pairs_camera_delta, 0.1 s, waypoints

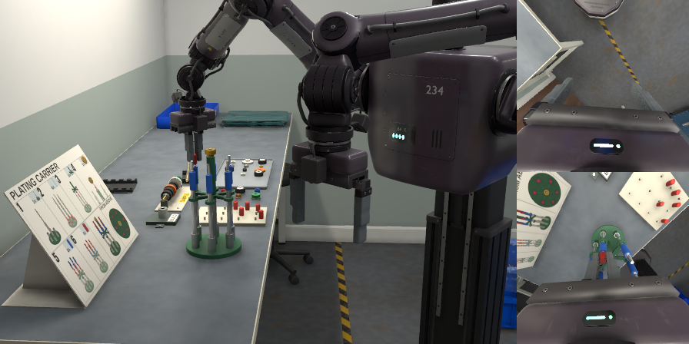R -166 -40 1610, 1 96 28, 78 -18 59, 13. L 107 80 948, 2 96 28, 70 19 -69, 110. Base. Camera 659, -1 -96 -28

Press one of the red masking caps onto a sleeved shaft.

R: position x=+0 y=+1 z=+0 rotation rx=-0.3 ry=+0.3 rz=-0.5 grip=+8 | L: position x=+0 y=+0 z=-1 rotation rx=+0.0 ry=+0.0 rz=+0.1 | base forward=+0 left=+0 turn_left=+0.0
